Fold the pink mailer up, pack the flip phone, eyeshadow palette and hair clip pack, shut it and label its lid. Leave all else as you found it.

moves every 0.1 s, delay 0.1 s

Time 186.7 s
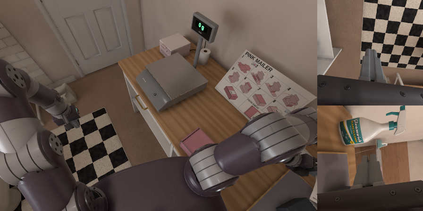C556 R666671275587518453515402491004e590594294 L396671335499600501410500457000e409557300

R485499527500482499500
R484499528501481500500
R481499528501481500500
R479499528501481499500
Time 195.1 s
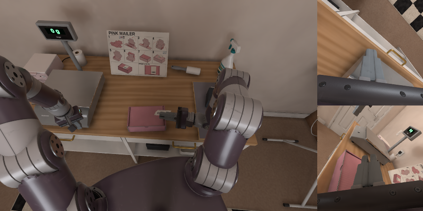C557 R501665345402507520505418557004e558592325 L404671331500600501410500457000e420553292

R487502504500495500500 L513504510501504497500
R475506511500490500500 L527508524501508495500
R466510517500486500500 L534511532501510493500
R464513518500484500500 L537511536502511492500
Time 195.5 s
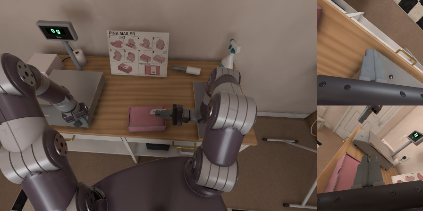C557 R494666349401507509500418557004e553593329 L411673339504600502407505464000e423555296

R476517510500490500500 L539511536502512492500
R490521502 L540511536502512491500
R498519498 L540511535503512491500
R500515497500500499500 L539511534503512491500
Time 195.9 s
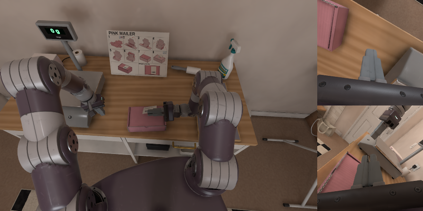C557 R486674353400506497493418557004e543602334 L428678355517599501403517481000e429564305

R499509498 L536510532503511492500
L530508526502509493500
L518504514502505496500
R500500497
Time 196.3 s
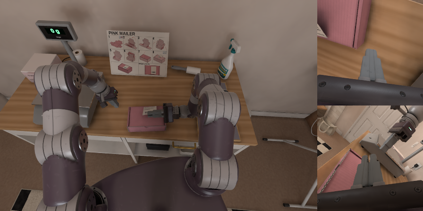C557 R485677353400507497492418557004e543605335 L442681368527596500404527496000e434575313

L501500498501500499500
hold
hold
R499497499500501500500 L515503499
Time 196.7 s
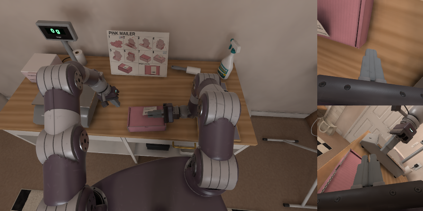C557 R486677353400507497492418557004e543605335 L443681369527596501404527496000e435576314

R498495500500502500500 L531505499
R497499500501502500500 L543506499500501501500
R497504500501502500500 L550507499
R498504499 L553508500
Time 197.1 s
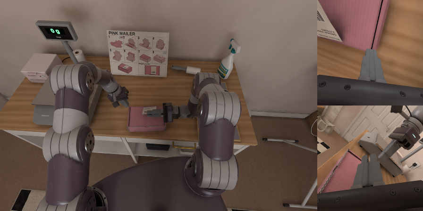C557 R485676354400507499494418557004e542604335 L458684369526597500404526497000e442577315

L553508500501500500500
L551508500501501501500
L546509499
L530511498
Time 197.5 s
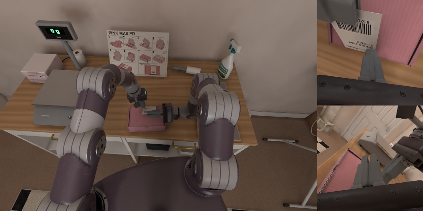C557 R484677354400507500494418557004e542605335 L481687371524597501403524498000e457581316

L513514497
R499501499 L503515497
R500502500 L499515497
R500501500 L499511497
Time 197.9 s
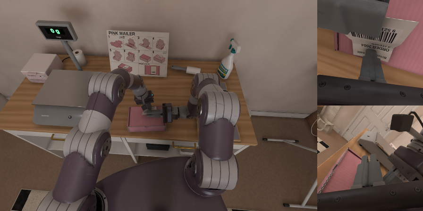C557 R484677354400507500494418557004e542605335 L487693370524597500403524498000e462587317

R500500499 L499509498
hold
hold
hold
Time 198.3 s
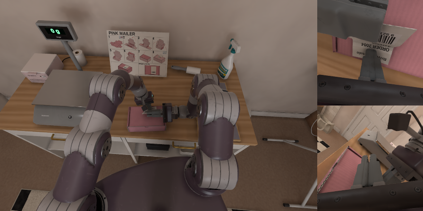C557 R484678355400507500494418557005e542606335 L487694371525597500403525498000e462588317

R500498497500500501514
hold
R500498497501500500500
hold
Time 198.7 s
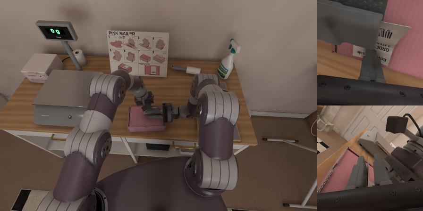C557 R484677355400507500494418557019e542606335 L487695371525597500403525498000e462589318

R499498495
R499495490
R505490486
R517486483
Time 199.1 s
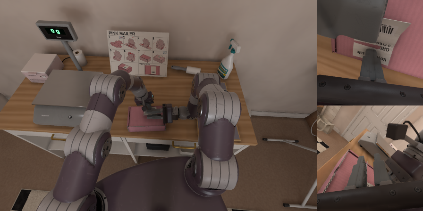C557 R485675352400507500494418557019e542604335 L487695371525597501403525498000e462589318

R532486486
R544489492
R551491496
R552492497
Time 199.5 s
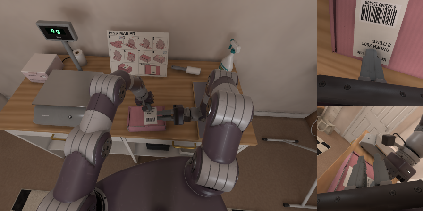C557 R500670348400507501494418557019e553598332 L487695371525597501403525498000e462589318

R548492498 L499500495
R539494498500499501500 L499492492
R526496497 L499491485499500504500
R511498497 L499497478500500510500
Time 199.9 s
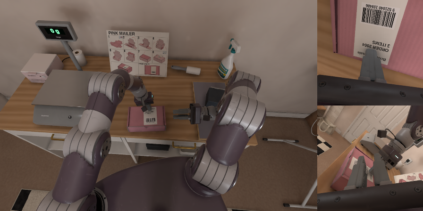C557 R520667346400507500495418557019e568596326 L486693369524597501403524498000e462587316

L500505478500500511500
L500510488
L499510496
hold
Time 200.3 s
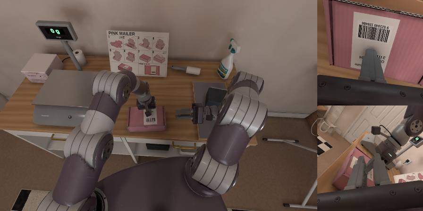C557 R521666347400507500494418557019e570596326 L486695363512599500401512498000e467584315

L500499497500500501500
L500492494500500503500
L500491487
L500497477500500501500
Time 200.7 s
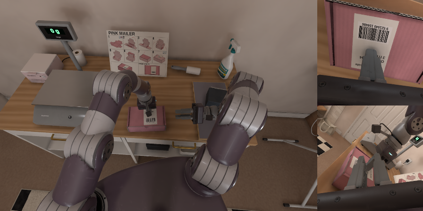C557 R521667346400506500494418557019e570597326 L487693361510600500400510498000e468582313

L499505478
L499510488
L500510496500500500500
hold
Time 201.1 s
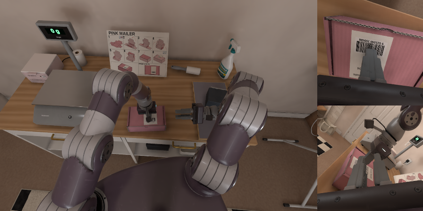C557 R521666347400507500494418557019e570596326 L487695356509600500400509498000e469580312

L500499497
L500492494
L500491487
L500497478
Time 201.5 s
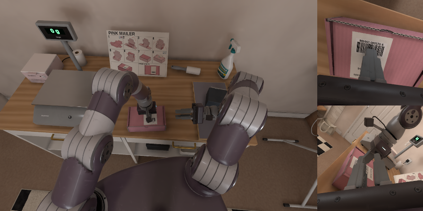C557 R521667346400506500494418557019e570596326 L487693354509600500400509498000e469579311

L500505478
L500510488
L499510496
hold
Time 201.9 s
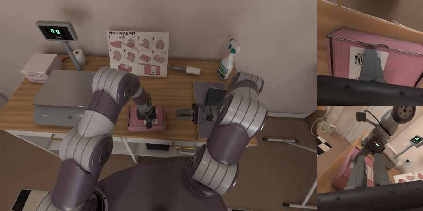C557 R521666347400507500494418557019e570596326 L487696348509600500400509498000e470576310

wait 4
R500501497
hold
hold
hold
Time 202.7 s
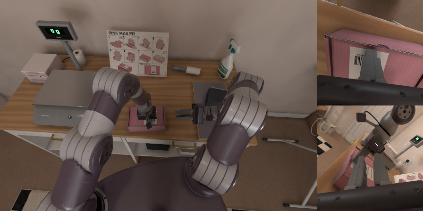C557 R521667346400506500494418557019e570597326 L487696348509600500400509498000e470577311

R499500498500500500540 L500504499
R499500498500500500540 L500505499
R500500499500500499540
R500501500500500499516 L499503499
R500501499 L496488499
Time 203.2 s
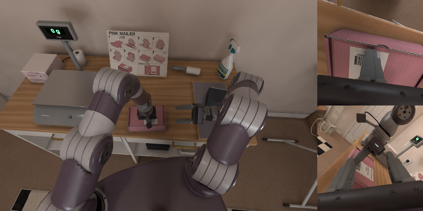C557 R521666347400507500494418557063e571596327 L487696349509600501400509498000e470577311

L494473499
L495477498
L498492496
hold
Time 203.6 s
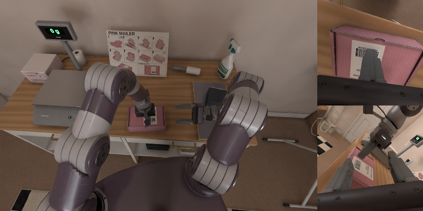C557 R521667346400507500494418557070e570596326 L485688348509600500400509498000e468571308

L500501498
hold
hold
L500500497
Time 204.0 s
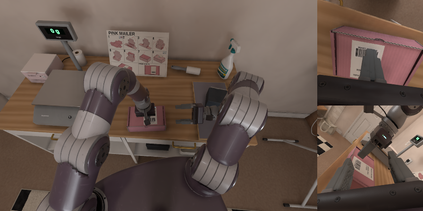C557 R521667346400507500494418557070e570596326 L485688348509600500400509498000e468571308

hold
hold
hold
L479490499500500499540
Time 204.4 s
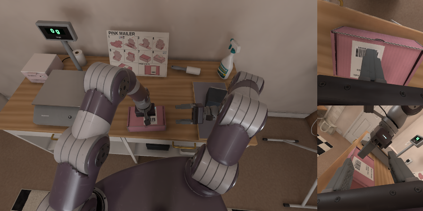C557 R521667346400507500494418557070e570596326 L485688348509600500400509498000e468571308

L458481499500500499540
L449480499500500499540
L448482499500500499530
L449483499500500499500
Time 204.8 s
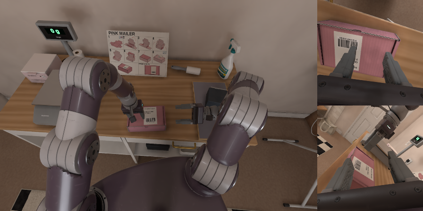C557 R521667346400507500494418557070e571596326 L468680349511599500401511498068e458564306

L449483500500500499500
L448483500500500499500
L449484499500500499500
L452485499
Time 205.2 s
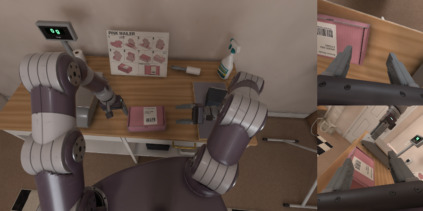C557 R521667346400507500494418557070e571596326 L446672349513599500401513498070e443559303

L458487499500500499500
L475492499
hold
hold
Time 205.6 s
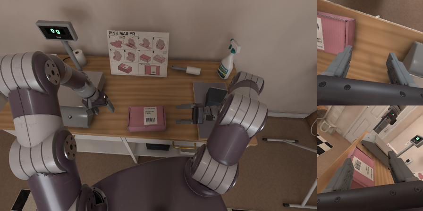C557 R522667346400507500494418557070e571596326 L432668350515599500401515498070e434557300

hold
hold
L499501497
hold
hold
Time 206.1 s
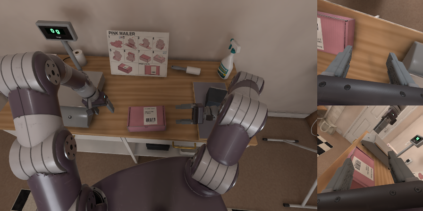C557 R521667346400507500494418557070e571596326 L432668350514599500401514498070e433557300

hold
hold
hold
hold
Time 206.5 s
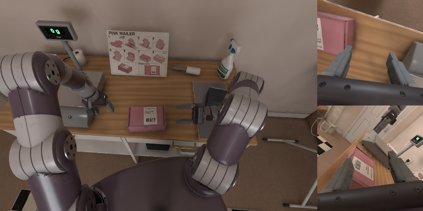C557 R521667346400507500494418557070e571596326 L432668350514599500401514498070e433557300

hold
hold
hold
hold
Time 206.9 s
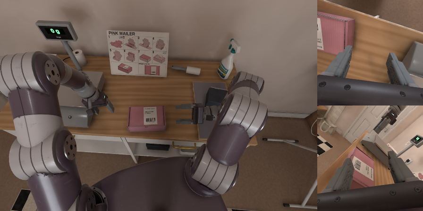C557 R521667346400507500494418557070e571596326 L432668350514599500401514498070e433557300

done
